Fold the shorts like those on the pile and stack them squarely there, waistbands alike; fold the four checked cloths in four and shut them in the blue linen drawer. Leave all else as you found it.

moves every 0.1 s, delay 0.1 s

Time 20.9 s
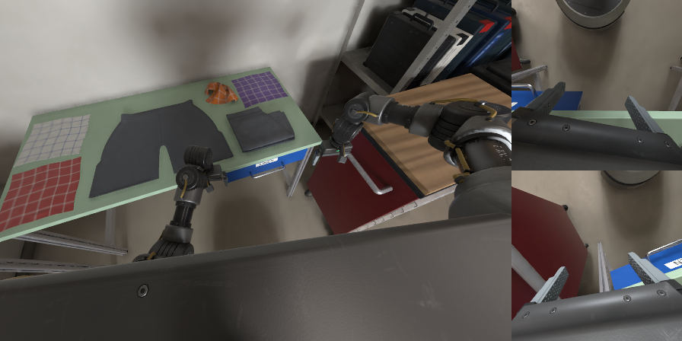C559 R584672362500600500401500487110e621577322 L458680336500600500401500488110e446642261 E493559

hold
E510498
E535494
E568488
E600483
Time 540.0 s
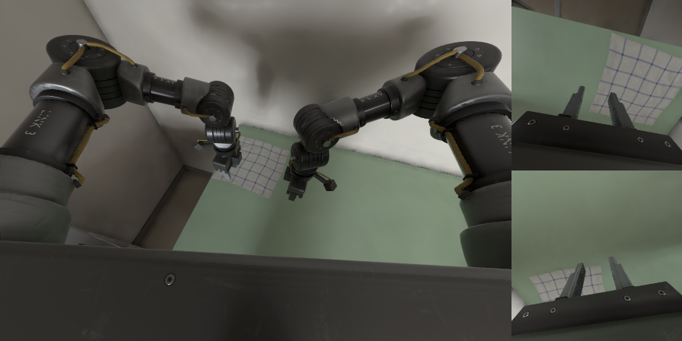C558 R537646318500600500465500406044e591551329 L481646339500600500534500594044e427552337 E503558

hold
hold
hold
hold
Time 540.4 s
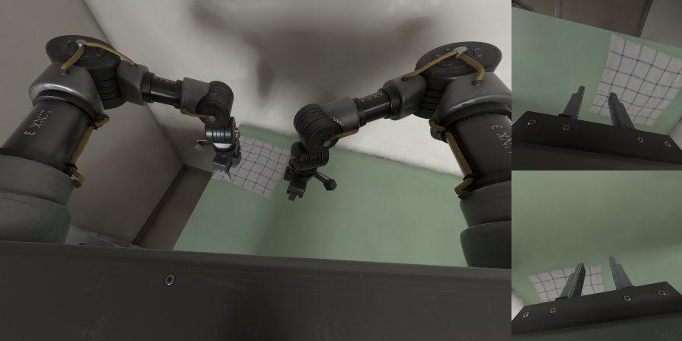C558 R537647318500600500465500406044e591551328 L481646339500600500534500594044e426552336 E503558

hold
hold
hold
R498501508 L498501509 B500500500
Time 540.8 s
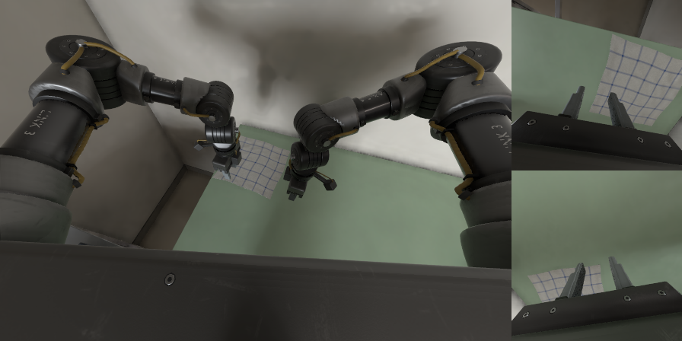C558 R537647318500600500465500406044e591551328 L481646339500600500534500594044e426552336 E503558

R496502516 L496502518500501500500
R493504524500501500500 L494504526
R493506527 L494506529500501500500
R493508529500502500500 L494509532500501500500
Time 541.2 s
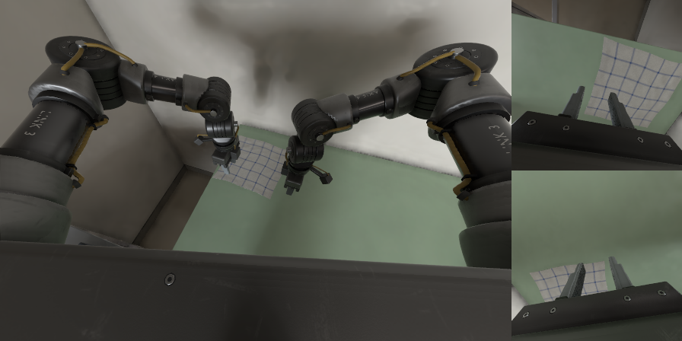C558 R536648325500600500465500406044e590551329 L480647346500600500535500594044e426552337 E503558

R493510530 L495511533
R492513531 L494514534501502500500
R492516532501501500500 L494516534
R493518532 L494518534
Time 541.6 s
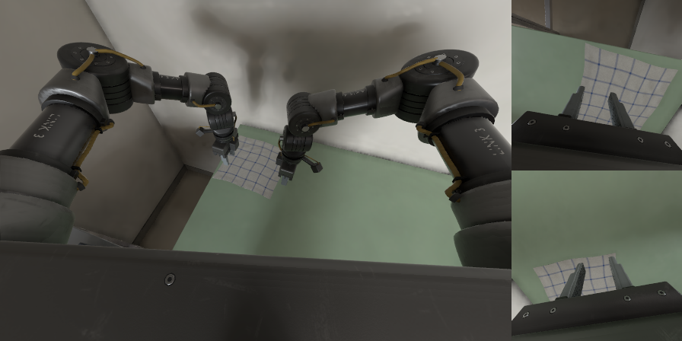C558 R533652337500600500463500407044e586554329 L477652359500600500537500593044e428555337 E503558

R493519531500502500500e484509501 L495519534500501500500
R494521532 L495522533
R494524531 L495524532501501500500
R495527528 L496527529501501500500
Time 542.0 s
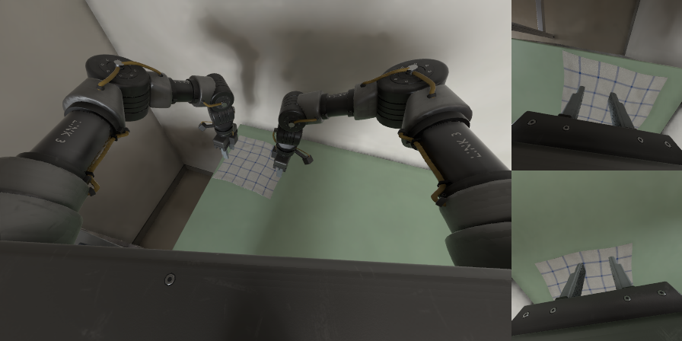C558 R530660350500600499462499408044e579559330 L475660372500600499538501592044e434560337 E503558

R496528523501500500506 L496528523501501500506
R497528514 L498528514
R499527506 L499527507
R500525501 L500526502
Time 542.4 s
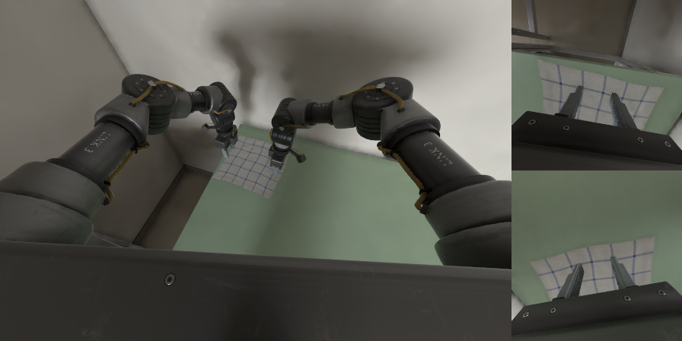C558 R529672358500600499462499408050e570569329 L474672381500600500539500592050e446571335 E503558

R500523500 L501523500
R500514500 L500514500
hold
hold
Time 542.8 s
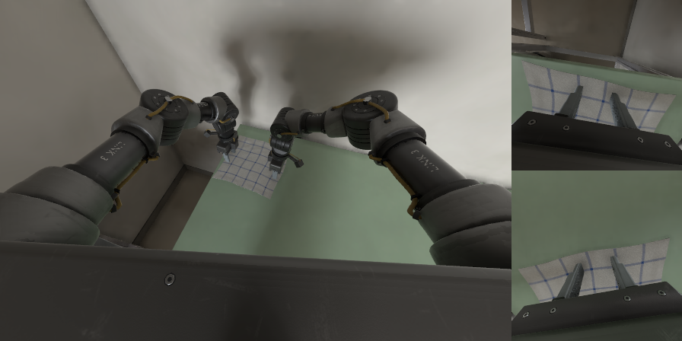C558 R529678358500600500462500408050e569574328 L474678381500600500539500592050e449577334 E503558

R500500499 L500500499
hold
R500501500 L500501500
R500503500 L500503500
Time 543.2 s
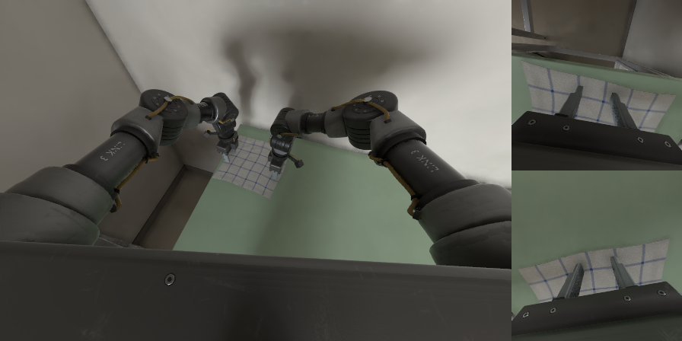C558 R529678358500600500462500408050e569574328 L474678381500600500539500592050e449577334 E503558

R500505499 L500505499
R500505499 L500505499
R500504500 L500505500
R499504500 L500505500
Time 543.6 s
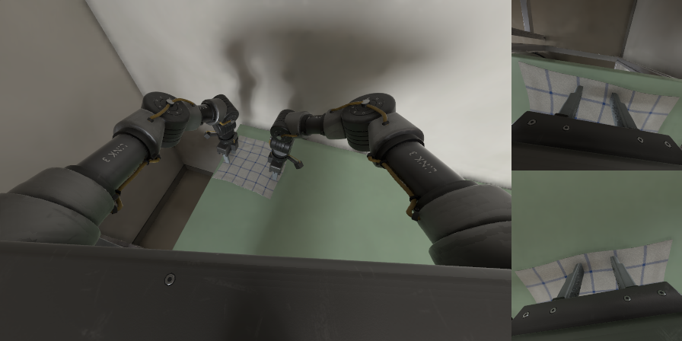C558 R529680358500600500461500408050e568575328 L474681381500600500539500592050e450578333 E503558

R499505499 L500505499
R500505499 L500505499
L500504499
R500504500
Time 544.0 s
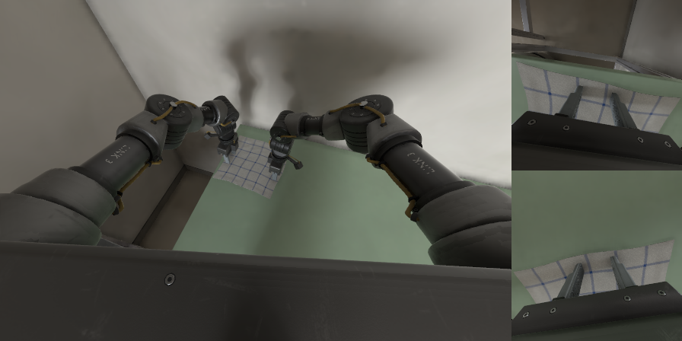C558 R529681358500600500461500408050e568576328 L474681381500600500539500592050e451579333 E503558

hold
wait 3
R500503500500500500495 L500504499499500500495
hold
hold
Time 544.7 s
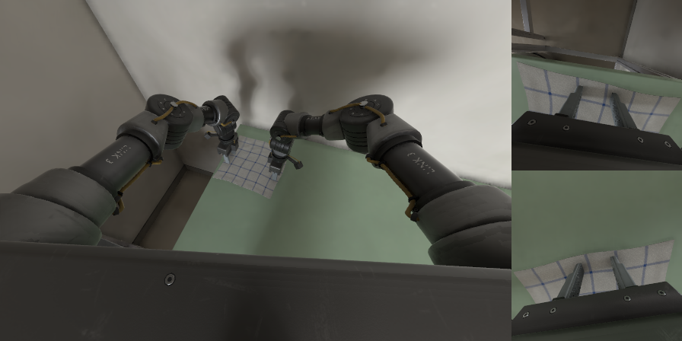C558 R529681358500600500461500408049e568576328 L474681381500600500539500592046e451579333 E503558

hold
R500503500500500500495 L500503499500500500494
hold
hold
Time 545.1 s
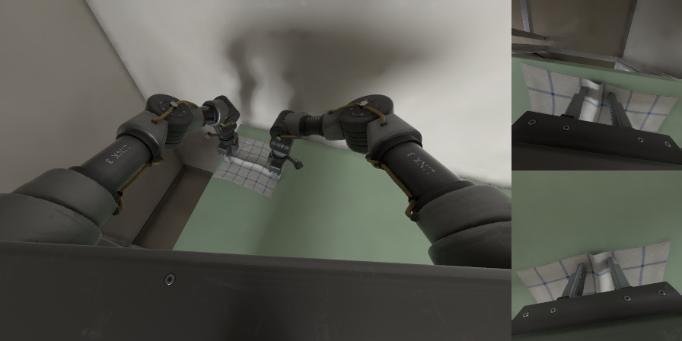C558 R528681358500600500461500408041e568576328 L474681381500600500539500592039e451579333 E503558

L500504500
R500503500500500500494 L500504500500500500495
hold
R500504500
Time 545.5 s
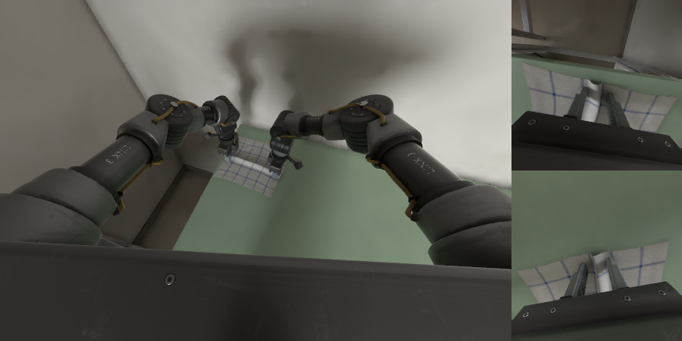C558 R528681358500600500461500408035e568576328 L474681381499600501539500592034e451579333 E503558

L500503499
R500503500500500500495 L500503499499500499495
L500504500
L500504500
hold
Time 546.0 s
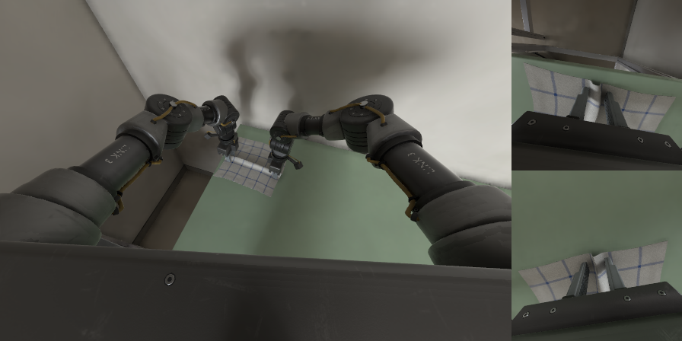C558 R528681358500600500461500408030e568576328 L474681381500600500539500592029e451579333 E503558

R500504500500500500495 L500504500500500500495
hold
R500503500
hold
R500503500500500500495 L500503499500500500495
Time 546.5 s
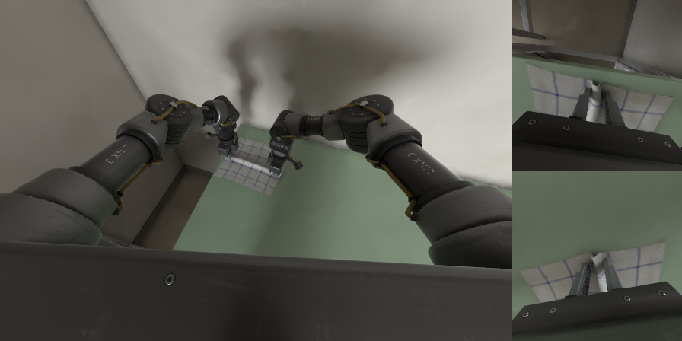C558 R528681358500600500461500408025e568576328 L474681381500600500539500592025e451579333 E503558

R500504500
hold
R500503500 L500504500
R500503500500500501494 L500504500499500500495
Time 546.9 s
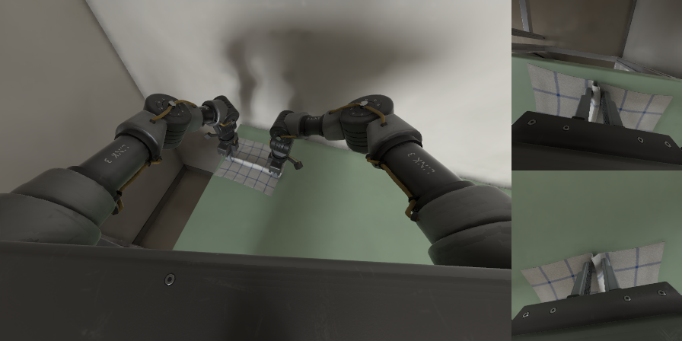C558 R528681358500600500461500408021e568576328 L474681381500600501539499592020e450579333 E503558

hold
R500503501500500500500
hold
R500504500500500500493 L499504499500500500493
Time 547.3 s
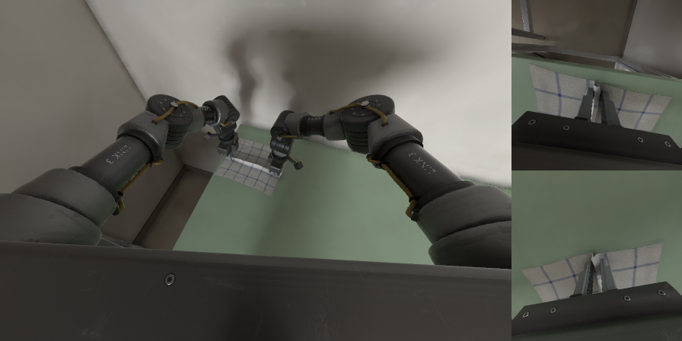C558 R528681358500600500461500408015e568576328 L474681381500600500539500592015e451579333 E503558

R500503500500500500493 L500503499500500500492
R501503500500500500495 L500504499500500500495
L500504500
hold
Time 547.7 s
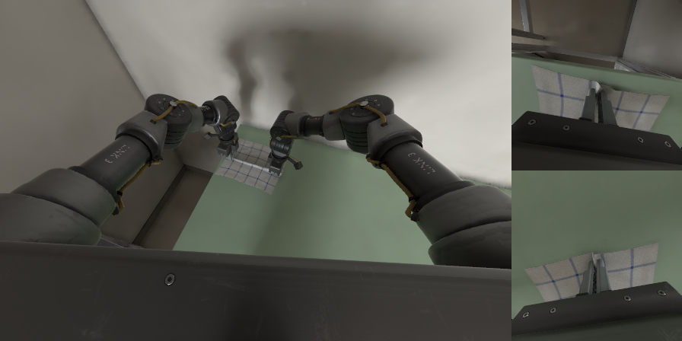C558 R528681358500600500461500408003e568576328 L474681381500600501539500592007e451579333 E503558

R500504500 L500503500
hold
hold
R501498500 L500498500
R501493500 L500492500
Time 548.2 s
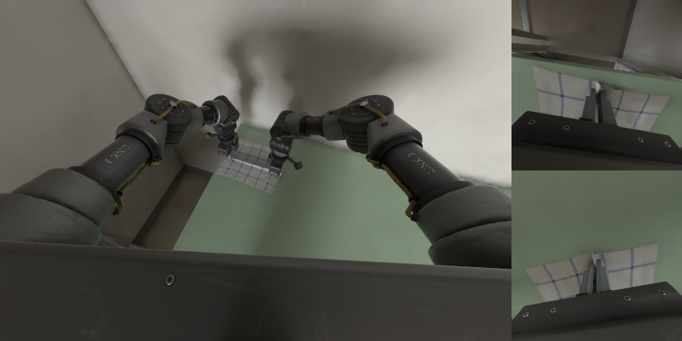C558 R528681358500600500461500408003e568576328 L474681381500600500539500592006e451579333 E503558

R500487501 L500487500
R500483500 L499483500
R500480499 L499480499499499500500
R501479499 L499478499
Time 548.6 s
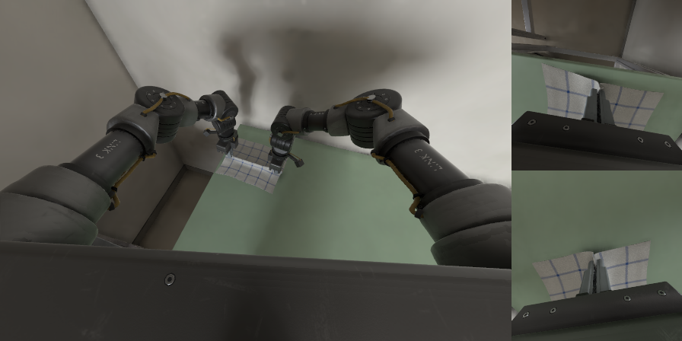C558 R528675357500600500461500408003e571571329 L474675380500600500539500592003e447574335 E503558

R501477499 L500477500
R501477499 L500477499
R500476497 L500476497
R500475495 L499475495
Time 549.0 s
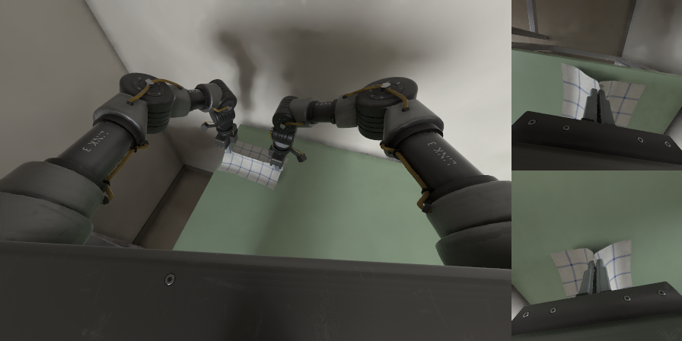C558 R528666357500600500461500408003e574565329 L474665380500600499538501592003e442567336 E503558

R500474492e509479501 L500474493
R501474491 L500474491
R501476490499500500500 L501476490
R501478489 L500477489
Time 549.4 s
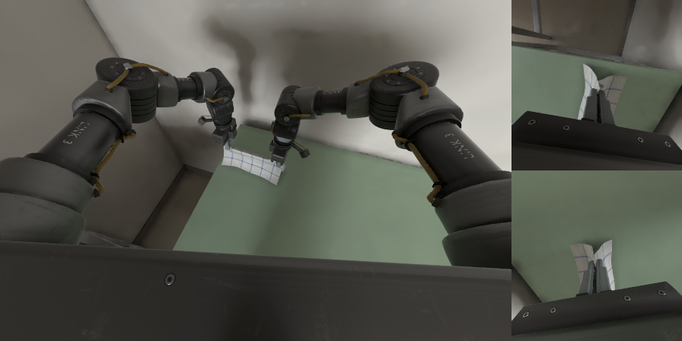C558 R529657354500600500461500408003e576560330 L474657377500600500538500592003e438561337 E503558

R501479488498499500500 L500479488499500500500
R500480488 L499480487498499501500
R500482487499499501500 L499482486
R500484486499499501500 L499483485e490485500
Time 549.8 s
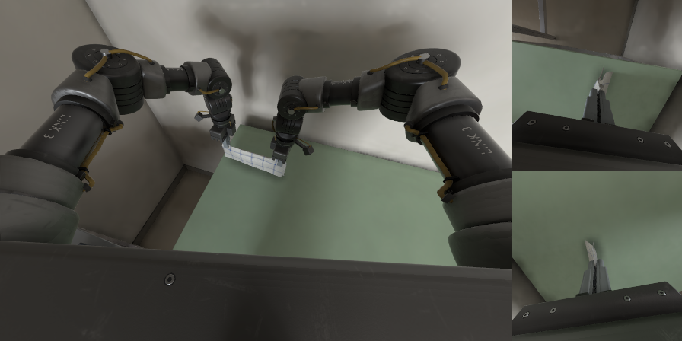C558 R529649350500600499462499408003e580554330 L474649373499600498538502593003e433556337 E503558

R501485486 L499485485499500500500e490484499
R500487487498499500500 L499487485e493481499
R500489488 L498489486498499501500e496486499
R500491489e503486499 L498491488e494489500
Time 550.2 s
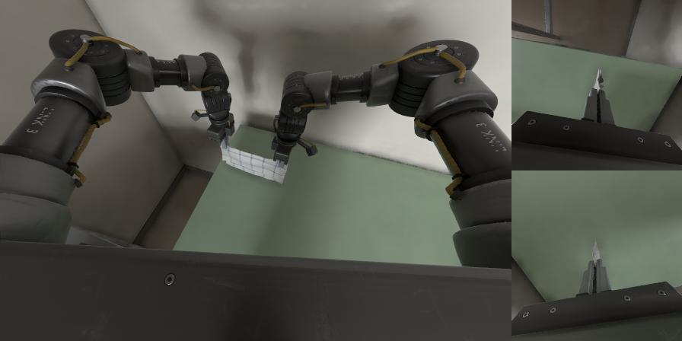C558 R529644345499600497463497407003e582551330 L474644367499600498538503593003e429550337 E503558

R500495493 L499496492
R500496498
L500500499
hold
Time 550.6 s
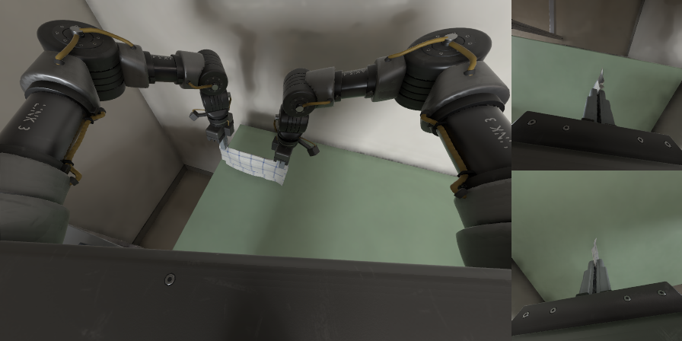C558 R529641342499600497463497407003e583547330 L474641364499600496537504593003e428547337 E503558

hold
hold
hold
hold
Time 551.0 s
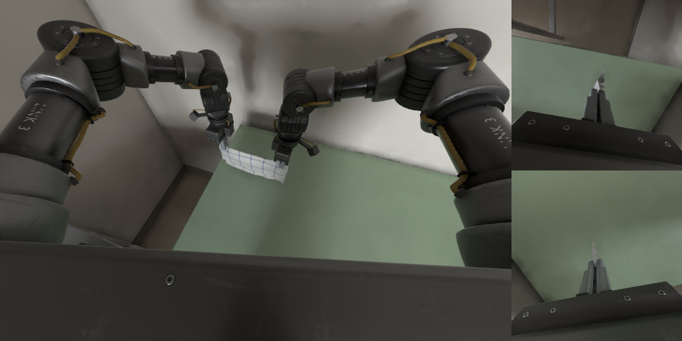C558 R529641342499600497463497407003e583547330 L473641364499600496537504593003e428547336 E503558

hold
hold
hold
hold
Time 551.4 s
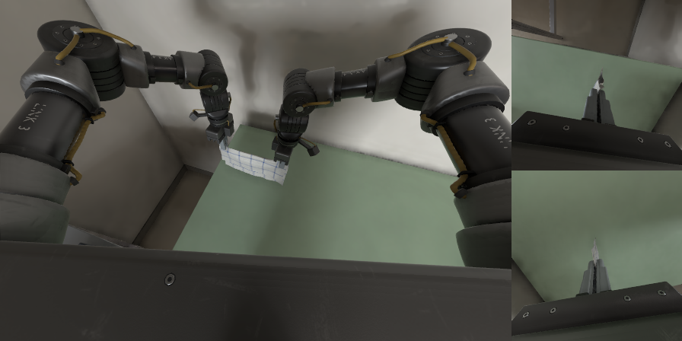C558 R529641342499600497463497407003e583547329 L473641364499600496537504593003e428547336 E503558

hold
hold
hold
hold
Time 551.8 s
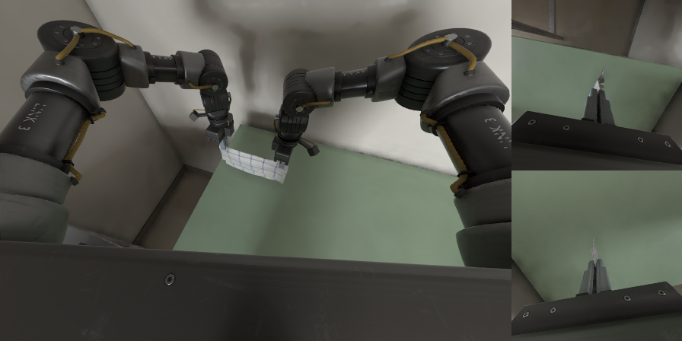C558 R529641342499600497463497407003e583547330 L473641364499600496537504593003e428547336 E503558

hold
hold
R500499493499500500500 L500499494
R500498487 L499498487499500500500
R499498483499499501500 L499498482
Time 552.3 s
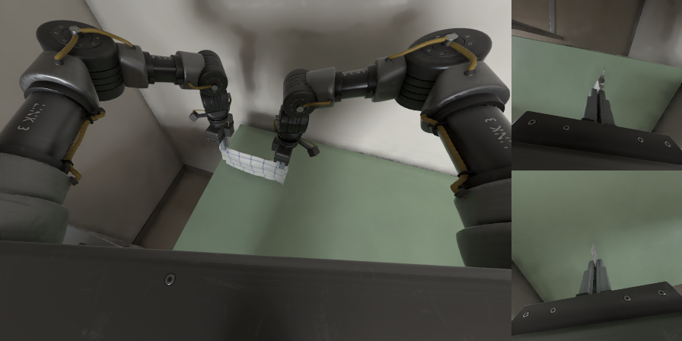C558 R529641340499600496463496407003e583547329 L473641362499600496537504593003e427547336 E503558

R499497482 L499498481499499500500
R499498480498499501500 L499498480499499501500
R499498479 L499498479e495493499
R499499478498500500500 L498498477498500501500e496488499
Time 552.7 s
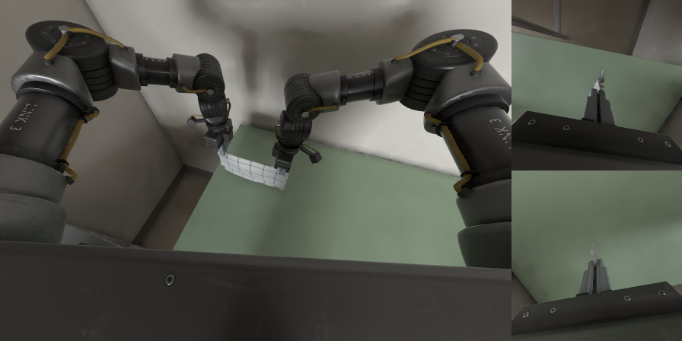C558 R528640334498600495464494407003e585547329 L473640355498600495536505593003e424547336 E503558

R499498477498500500500 L498499476e496490498
R498499475498499501500 L498499474498499501500
R498499475498499501500 L498499473498499501500
R498498475498499501500 L498498473
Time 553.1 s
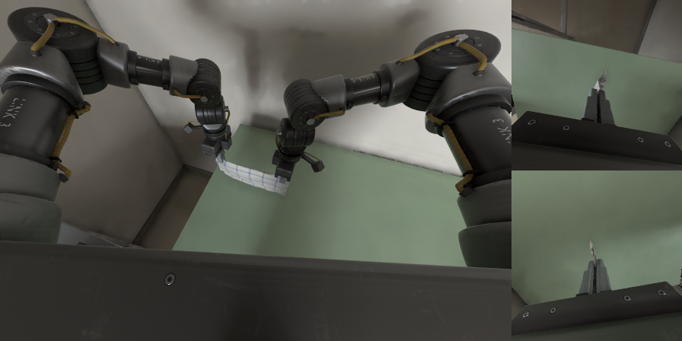C558 R528639325497600493465492407003e586547329 L472639346497600493535508593003e423542335 E503558

R498499473497499501500 L497500472498500501500
R498499471e498499501 L497500470497500501500
R498500471497500501500 L497500469497499501500
R497500469497499501500 L497500468497499501500
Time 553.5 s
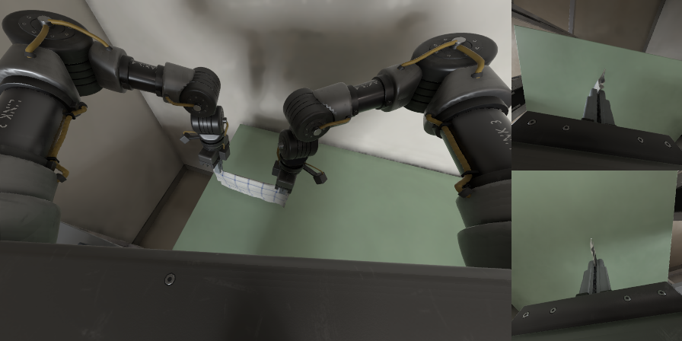C558 R527639314496599490466489407003e586549329 L472639335496599490535510593002e420544335 E503558

R497501468496499501500 L496501467496499501500
R496501469496499501500 L496501467496499501500
R496502468496499501500 L496502465496499501500
R496503467496499501500 L496503465496499501500
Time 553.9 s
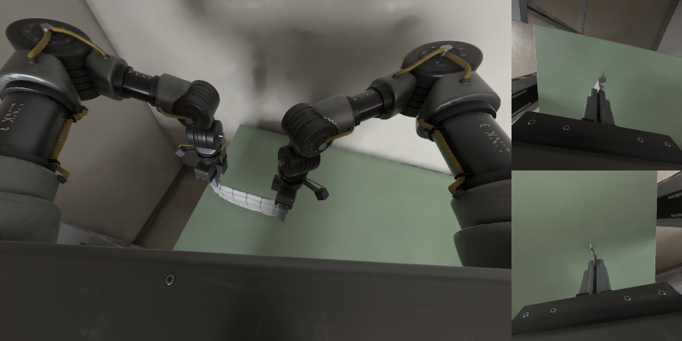C558 R525640302495599485467484407003e584551330 L470640322495599486533515593002e419545335 E503558

R497503468497499501500 L495503466496500501500e502504500
R497504469496499501500 L495504468496500502500
R497506469495499502500 L496506469496499502500
R497512470494500502500 L497512469495499502500
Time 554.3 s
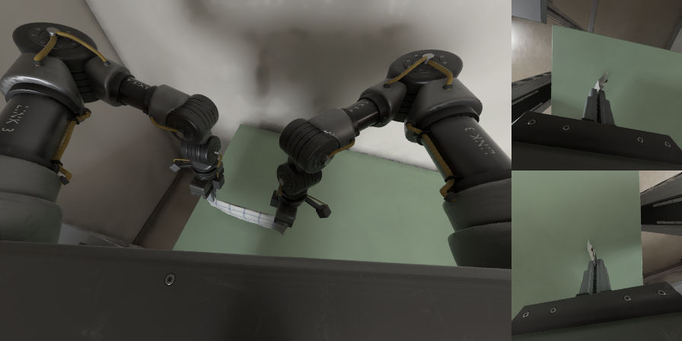C558 R524641289493598481468480407003e580554330 L468641309493598481532520593002e420547335 E503558

R497519472494500502500 L497519472493500502500
R499524486493500502500 L499525486493500502500
R502525502493500502500e519522495 L502526503493500502500
R506522517494500502500e526515494 L506521517494500502500
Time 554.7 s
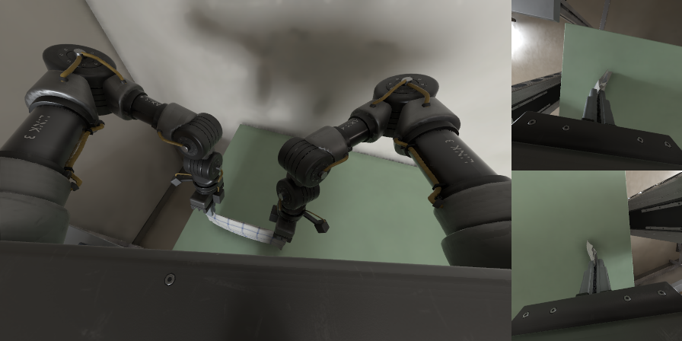C558 R523648281491596472469471409003e580565330 L468649301491596473531528591002e422555336 E503558

R509517524495500502500 L509516524495500502500
R510514527496500502500 L510514526496500502500
R509513526496500502500 L509513526496500502500
R509514525496500502500 L508514525496500501500
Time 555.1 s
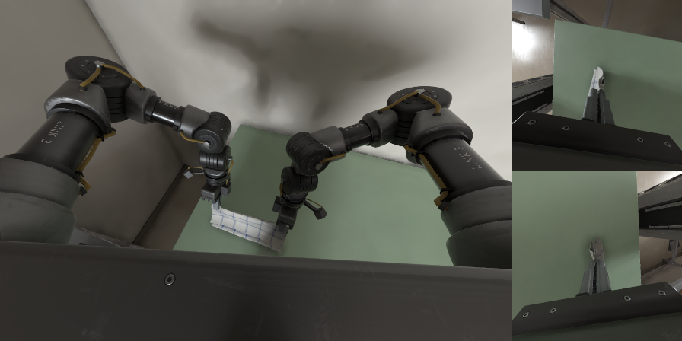C558 R526655290488593466470464412003e589570327 L471656309488593466530536588002e425560336 E503558

R508515523496500501500 L508515524496500501500
R508516522496500501500 L507516522496500501500
R507516521496500501500 L507515521496500502500
R507516520496500502500 L507515520497500501500
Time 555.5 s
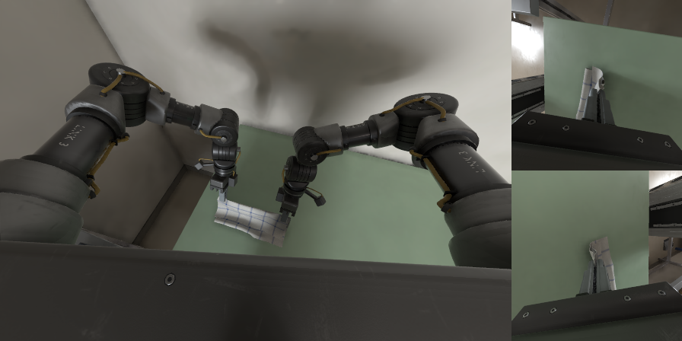C558 R530662299487591460471458414003e594572325 L474662319487591460529542586002e433564336 E503558

R506516519497500502500 L507516519497500501500
R506516518497500501500 L506516518497500501500
R506515516497500501500 L505516516497500501500
R505515514497500501500 L505515515498500501500
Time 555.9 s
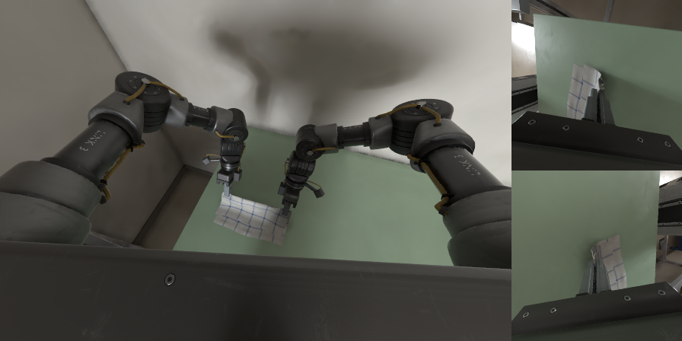C558 R532668307485588456472453416003e594575324 L476668326485589456529547584002e441568336 E503558

R504515513498500501500 L505515514498500501500
R504514513498500500500 L505514513
R505514512 L504514512499500501500
R504513511499500500500e492502501 L504513512
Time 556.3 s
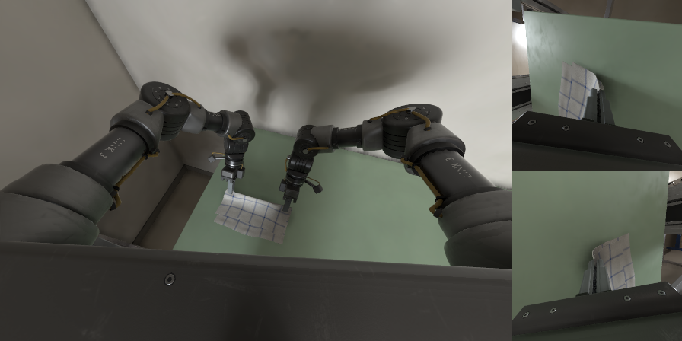C558 R534674313484586452472450418003e591579324 L478674332484587453528549582002e453574334 E503558

R503511510 L503511510
R502506507 L502507507
R501502503
hold
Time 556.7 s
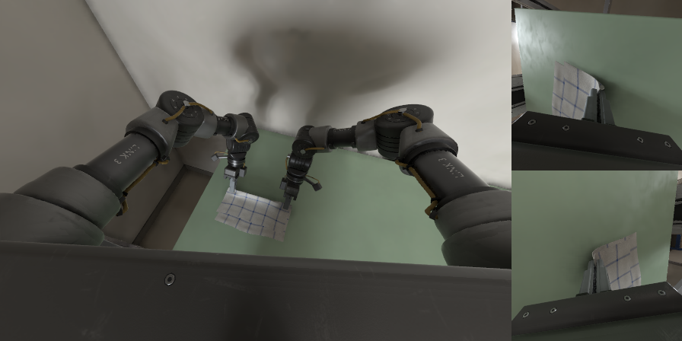C558 R535677315484586452473450418003e589579324 L479677335484587453528550582002e458577332 E503558

hold
hold
hold
R501499500500501500510 L500499501500500500506
R501499501500501500511 L500498501500500500511
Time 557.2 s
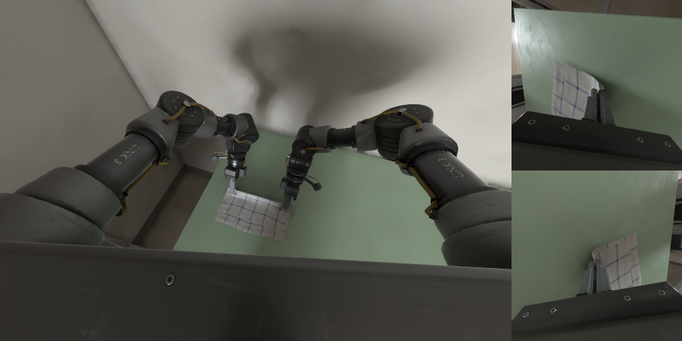C558 R535677316484586452472450418003e589579325 L479678335484587453528550582002e458577332 E503558

R501498501 L500497501
R501498501500500500507 L500497501499500500509
R501497501 L500497501
R501498501 L500498502
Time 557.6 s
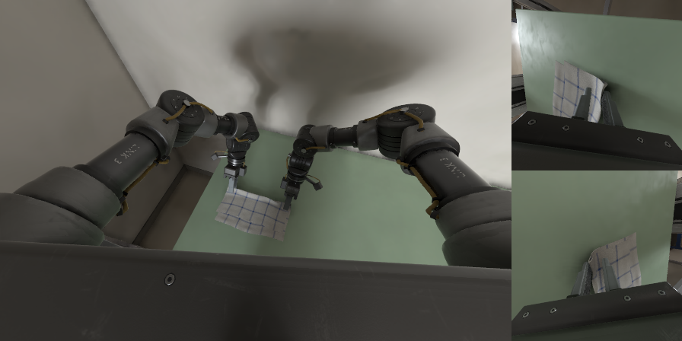C558 R535677316484586452472450418021e590579325 L479677336484586452528550582021e458576332 E503558

R501497501 L499497501
R502498500501500500500 L498497501501501500500
R504497499 L497497502
R507498498501500500500 L495498503501500500500
